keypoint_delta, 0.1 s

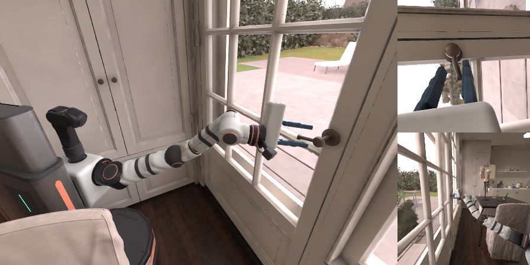R 286 289 452, 98 13 -14, -17 94 -29, 40. Camera 1211, -2 48 88, 100 4 0

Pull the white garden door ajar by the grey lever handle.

R506496502498511496505479505
